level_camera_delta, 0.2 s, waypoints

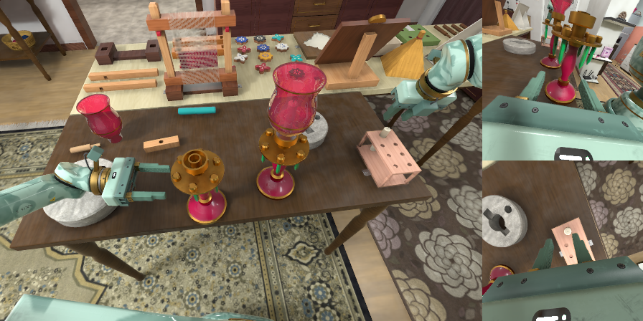R 420 431 472, 3 95 32, 100 -1 -6, 37. L -191 489 299, 99 11 5, 5 0 -100, 66. Base. Camera 600, 0 80 60, 100 0 0

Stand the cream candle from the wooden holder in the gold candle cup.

R512528515503508501500 L500500500500500500500 B500500500
